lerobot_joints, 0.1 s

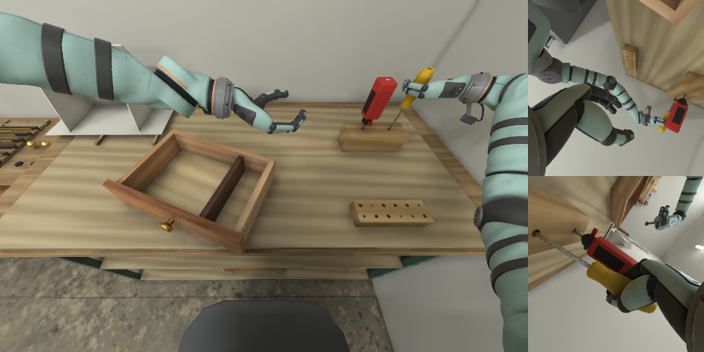R joints 57 49 15 55 132 -98 -111, 676 -399 212, 92 29 -25, -28 96 6, 0, tips 12 35 102, 17 43 103, 4 42 103. L joints 128 58 -116 110 42 34 -62, 496 -54 264, 58 -82 0, 75 53 38, 40, tips 13 -13 104, 20 -66 105, 5 -65 105. Torso joints 193. Base. Head 0 42. Camera 174 -1 464, 60 0 -80, 0 -100 0
{"right_j1.pos": 56.7, "right_j2.pos": 49.5, "right_j3.pos": 14.6, "right_j4.pos": 54.7, "right_j5.pos": 132.5, "right_j6.pos": -97.9, "right_j7.pos": -111.5, "right_grip.pos": 0, "right_thumb_x.pos": 11.6, "right_thumb_y.pos": 35.3, "right_thumb_z.pos": 102.4, "right_index_x.pos": 17.1, "right_index_y.pos": 43.2, "right_index_z.pos": 103.4, "right_middle_x.pos": 3.8, "right_middle_y.pos": 41.5, "right_middle_z.pos": 103.0, "left_j1.pos": 128.5, "left_j2.pos": 57.8, "left_j3.pos": -115.7, "left_j4.pos": 109.9, "left_j5.pos": 42.3, "left_j6.pos": 33.6, "left_j7.pos": -61.9, "left_grip.pos": 49, "left_thumb_x.pos": 12.5, "left_thumb_y.pos": -13.3, "left_thumb_z.pos": 104.3, "left_index_x.pos": 20.4, "left_index_y.pos": -65.8, "left_index_z.pos": 105.2, "left_middle_x.pos": 5.1, "left_middle_y.pos": -65.5, "left_middle_z.pos": 105.3, "t1.pos": 193.4, "forward.pos": 0.0, "left.pos": 0.0, "turn_left.pos": 0.0, "pan.pos": -0.1, "tilt.pos": 42.0}

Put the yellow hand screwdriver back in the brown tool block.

{"right_j1.pos": 55.8, "right_j2.pos": 48.9, "right_j3.pos": 15.0, "right_j4.pos": 54.7, "right_j5.pos": 132.3, "right_j6.pos": -97.7, "right_j7.pos": -112.4, "right_grip.pos": 0, "right_thumb_x.pos": 13.1, "right_thumb_y.pos": 46.9, "right_thumb_z.pos": 97.8, "right_index_x.pos": 17.1, "right_index_y.pos": 33.5, "right_index_z.pos": 99.1, "right_middle_x.pos": 3.9, "right_middle_y.pos": 40.6, "right_middle_z.pos": 102.5, "left_j1.pos": 128.5, "left_j2.pos": 57.9, "left_j3.pos": -115.7, "left_j4.pos": 109.9, "left_j5.pos": 42.3, "left_j6.pos": 33.6, "left_j7.pos": -61.9, "left_grip.pos": 50, "left_thumb_x.pos": 12.5, "left_thumb_y.pos": -13.4, "left_thumb_z.pos": 104.4, "left_index_x.pos": 20.4, "left_index_y.pos": -65.7, "left_index_z.pos": 105.2, "left_middle_x.pos": 5.1, "left_middle_y.pos": -65.3, "left_middle_z.pos": 105.3, "t1.pos": 193.5, "forward.pos": 0.0, "left.pos": 0.0, "turn_left.pos": 0.0, "pan.pos": -0.1, "tilt.pos": 42.0}
